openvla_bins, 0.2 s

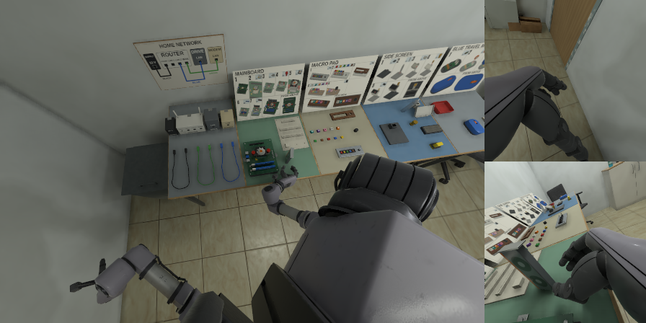R 264 37 930, 11 -65 75, 99 12 -5, 30, tips 15 24 124, 22 69 126, 5 69 126, -11 40 66, -27 37 59. L -513 428 595, -70 -5 71, 2 -100 -5, 96, tips 15 12 123, 26 -105 124, 5 -106 125, -16 -106 122, -40 -102 103. Base. Camera 925, 0 -36 -93

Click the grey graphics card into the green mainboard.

129 116 123 128 129 130 80 128 128 128 128 128 128 128 128 128 128 128 128 128 128 128 128 128 128 128 128 128 255 128 128 128 128 128 128 128 128 128 128 128 128 128 128 128 128 128 128
